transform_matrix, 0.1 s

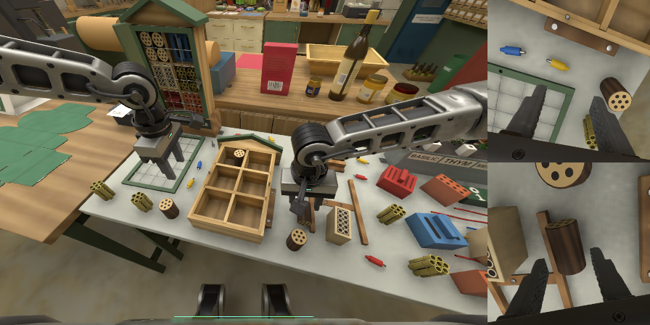R 320 -162 46, -4 -21 -98, 21 95 -21, 48. L 394 180 115, 0 0 -100, -99 11 0, 50. Base. Head 0 49. Camera 118 0 443, 66 0 -75, 0 -100 0
right matrix: -0.976 0.212 -0.045 0.320 0.216 0.954 -0.209 -0.162 -0.002 -0.214 -0.977 0.046; gripper: 0.048
left matrix: -0.110 -0.994 0.000 0.394 -0.994 0.110 -0.003 0.180 0.003 0.000 -1.000 0.115; gripper: 0.050
base: 0.000 0.000 0.000
head: -0.001 0.849

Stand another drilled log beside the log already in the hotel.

right matrix: -0.977 0.211 -0.042 0.319 0.215 0.954 -0.208 -0.166 -0.004 -0.213 -0.977 0.028
head: -0.001 0.847
